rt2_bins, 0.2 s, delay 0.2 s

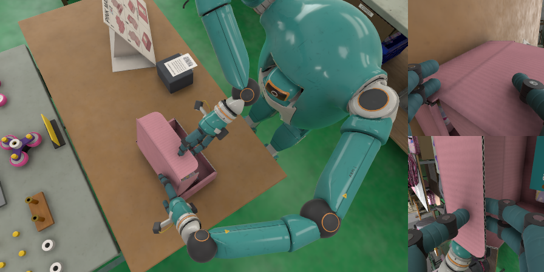R 535 52 1020, 80 6 -59, -59 -5 -80, 12, tips 0 -16 143, 12 13 146, -12 13 146. L 631 95 910, 3 -80 -60, -14 -59 79, 82, tips 0 50 145, 12 -49 146, -12 -49 146. Base. Camera 650 272 1678, -26 -32 -91, -85 53 5

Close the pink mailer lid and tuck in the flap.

0 128 128 121 127 135 128 171 128 127 128 128 128 128 128 128 128 127 128 128 127 125 125 89 128 128 128 128 128 128 128 128 128 128 128 128
